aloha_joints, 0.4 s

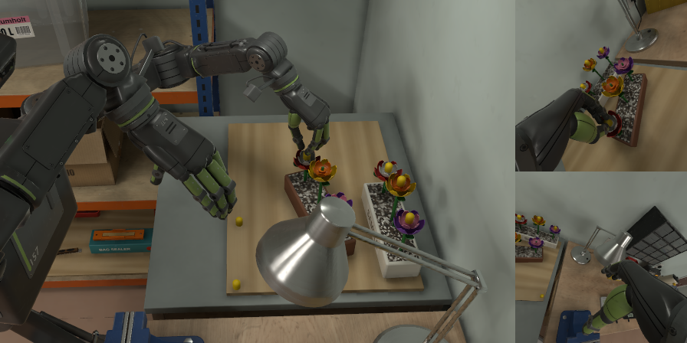R joints 146 20 -95 92 -74 99 -97, 401 -50 396, 0 0 -100, 97 -25 0, 96, tips 15 -12 123, 21 106 124, 4 106 125, -13 107 122, -28 104 102. L joints 78 58 -53 91 77 -80 9, 555 319 166, 0 0 -100, -94 34 0, 3, tips 15 -36 124, 24 -55 125, 6 -55 125, -10 -40 66, -21 -39 59. Torso joints 383. Base. Camera 567 -610 998, -9 71 -70, 99 13 0
[1.354, 1.010, -0.924, 1.589, 1.351, -1.393, 0.154, 0.03, 0.015, -0.036, 0.124, 0.024, -0.055, 0.125, 0.006, -0.055, 0.125, -0.010, -0.040, 0.066, -0.021, -0.039, 0.059, 2.552, 0.358, -1.656, 1.608, -1.295, 1.736, -1.696, 1.00, 0.015, -0.012, 0.123, 0.021, 0.106, 0.124, 0.004, 0.106, 0.125, -0.013, 0.107, 0.122, -0.028, 0.104, 0.102, 0.383, 0.000, 0.000, 0.000]

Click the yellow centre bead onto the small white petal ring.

[1.350, 1.013, -0.924, 1.594, 1.351, -1.391, 0.157, 0.00, 0.015, -0.042, 0.124, 0.024, -0.051, 0.125, 0.006, -0.051, 0.125, -0.010, -0.040, 0.066, -0.021, -0.039, 0.060, 2.552, 0.358, -1.656, 1.608, -1.295, 1.736, -1.696, 1.00, 0.015, -0.012, 0.123, 0.021, 0.106, 0.124, 0.004, 0.106, 0.125, -0.013, 0.107, 0.122, -0.028, 0.104, 0.102, 0.383, 0.000, 0.000, 0.000]
